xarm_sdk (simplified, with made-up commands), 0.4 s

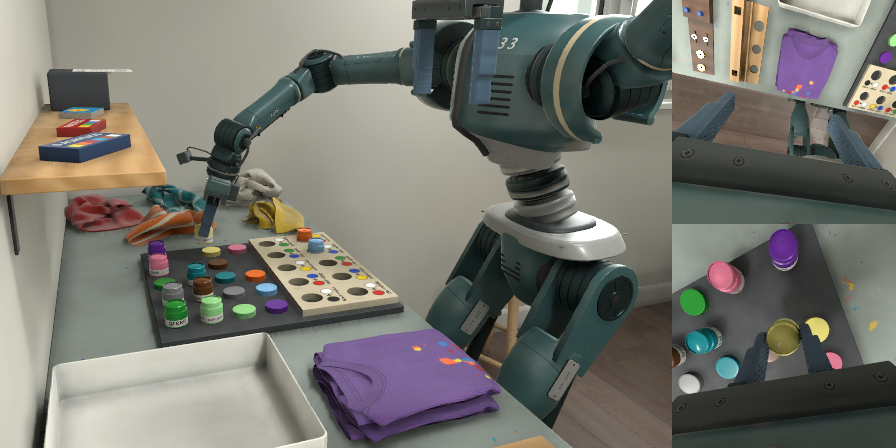R 541 -356 813, 30 -7 -95, -21 -98 1, 37. L 367 303 1161, 0 0 -100, 0 -100 0, 110. Base. Camera 739 903 1213, -35 -89 -30, -93 36 2
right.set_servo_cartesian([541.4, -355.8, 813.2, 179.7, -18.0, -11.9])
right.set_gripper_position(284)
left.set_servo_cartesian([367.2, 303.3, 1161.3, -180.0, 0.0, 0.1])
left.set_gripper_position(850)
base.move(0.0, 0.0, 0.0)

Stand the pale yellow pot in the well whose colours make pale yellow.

right.set_servo_cartesian([469.5, -294.4, 818.2, 179.7, -17.8, -12.0])
right.set_gripper_position(239)
left.set_servo_cartesian([367.3, 303.3, 1161.3, -180.0, 0.0, 0.1])
base.move(0.0, -0.2, 0.0)
